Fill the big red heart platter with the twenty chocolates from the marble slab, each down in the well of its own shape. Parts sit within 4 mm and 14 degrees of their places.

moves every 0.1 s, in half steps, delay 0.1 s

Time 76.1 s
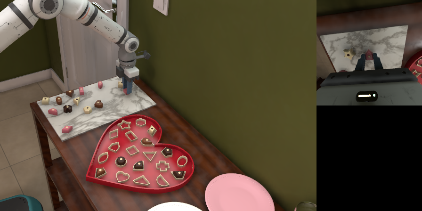C539 R482711537500600500557500418023e421597492

R496466437500490500500
R494478409500484500500
R494490385497478501500
R492496373497476501500
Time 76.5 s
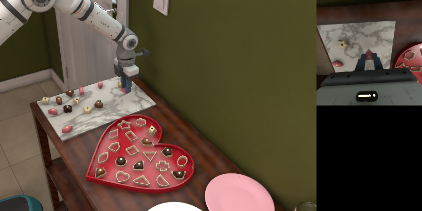C539 R481704526500600500563500422023e419589485

R491500371500476500500
R492500369500476500500
R492500369498476499500
R491498371497476501500
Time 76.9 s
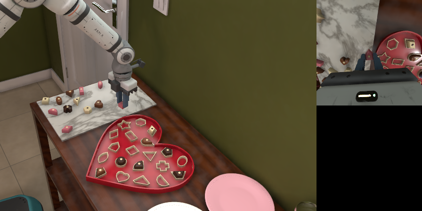C539 R479704500500600501575500434023e418581471

R491498371497476501500
R493500371500476500500
R494510380500476500500
R493520396498480499500
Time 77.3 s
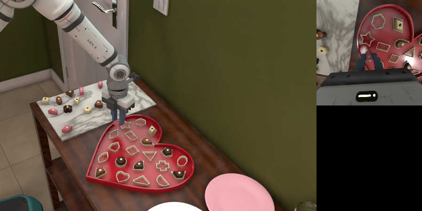C539 R478704474500600500585500447023e418576458

R496524423497486501500
R496520452497492501500
R499512478
R499504493500498500500
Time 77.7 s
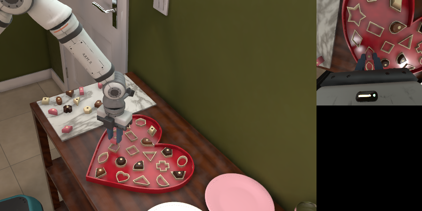C539 R477708458500600500590500457023e420576450

hold
hold
R500500500498500499500
hold
